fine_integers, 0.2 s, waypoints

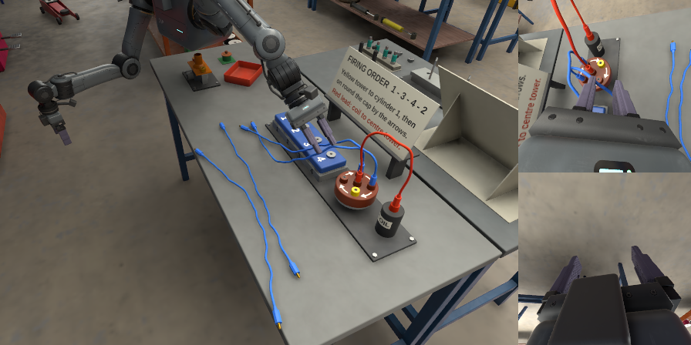R 577 -188 673, 0 0 -100, 0 -100 0, 94. L 149 815 988, -3 72 -69, 87 -32 -37, 32. Base. Camera 745 1220 1553, -49 -54 -69, -74 67 0
57669,-18836,67271,31409,0,4,9400,14881,81496,98821,-20466,-12202,-4864,3246,0,0,0

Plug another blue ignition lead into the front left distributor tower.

57637,-18838,67231,31416,-2,1,9400,17465,82886,98015,-21940,-8511,-3730,3246,-1,-5,3
